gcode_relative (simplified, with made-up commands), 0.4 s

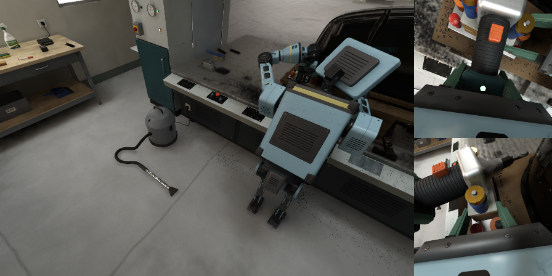R 632 184 309, -2 78 -63, 100 2 -1, 56. L 526 217 343, 29 6 -95, 22 -98 0, 70. Base. Camera -1038 -113 1046, 56 45 -70, 64 -77 1

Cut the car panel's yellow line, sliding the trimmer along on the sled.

T1 G91 G1 X0.9 Y1.8 Z-1.0 A0.0 B0.0 C0.0 S16.1
T2 G91 G1 X10.8 Y-0.5 Z-0.5 A-0.1 B-0.4 C1.6 S60.1
